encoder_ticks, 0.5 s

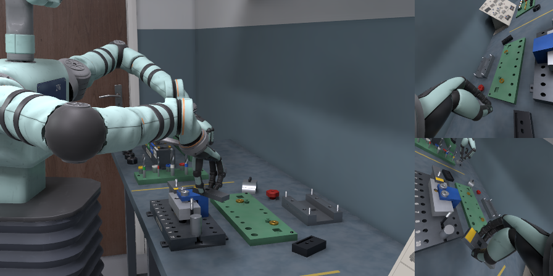R joints 71 59 -67 114 86 -62 42, 464 -89 163, 1 0 -100, 65 76 0, 23, tips 12 22 104, 20 57 105, 5 57 105. L joints 68 99 -81 127 73 -43 58, 424 327 154, 0 0 -100, -97 26 0, 0, tips 12 -34 103, 15 -43 105, 6 -37 57. Torso joints 311. Base. Camera 532 -1171 500, -6 98 -20, 100 6 -1
2860,2719,1282,3347,3023,1346,2521,23,12,22,104,20,57,105,5,57,105,2823,3175,1130,3493,2880,1555,2706,0,12,-34,103,15,-43,105,6,-37,57,311,0,0,2048

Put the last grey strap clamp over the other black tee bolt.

2915,2555,1211,3413,2858,1087,3098,8,14,42,98,19,46,102,4,48,102,2822,3175,1130,3492,2880,1556,2705,0,12,-37,103,15,-40,104,6,-37,57,311,0,0,2048
